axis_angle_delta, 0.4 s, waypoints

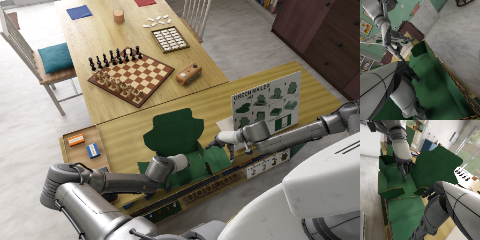R 442 -196 808, -9 10 -99, 76 66 0, 74, tips 9 -10 133, 16 113 134, 6 47 81, -11 43 72. L 465 9 767, 28 -1 -96, -3 100 -1, 51, tips 11 -4 134, 15 -96 135, 7 -47 79, -11 -43 70. Base. Camera 90 241 1779, 50 -29 -82, -43 -90 6

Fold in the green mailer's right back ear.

right position: -0.6 0.0 1.7; rotation: 0.60 0.38 -0.70 17.0; gripper: 7.5; thumb: 0.1 0.0 0.0; index: 0.0 0.0 0.0; middle: 0.0 0.0 0.0; ring: 0.0 0.0 0.0
left position: 0.1 0.2 -0.9; rotation: -0.70 0.62 0.36 0.6; gripper: 4.9; thumb: 0.0 -0.2 0.0; index: 0.1 0.1 0.1; middle: 0.0 0.0 -0.1; ring: 0.0 0.0 0.0
base: 0.0 -0.1 0.0
